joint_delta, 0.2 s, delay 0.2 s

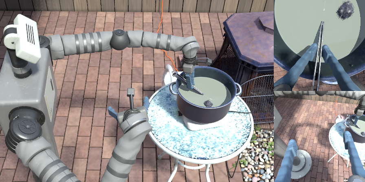R joints 64 49 -21 111 -92 111 -73, 422 -156 544, -6 85 -53, 97 16 15, 124. L joints 88 17 -96 28 -111 93 -42, 760 276 214, 12 -5 -99, -42 -91 0, 11. Camera 391 -1096 1578, 5 70 -71, 100 -6 0

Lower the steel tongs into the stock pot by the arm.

L500500500500500500500512
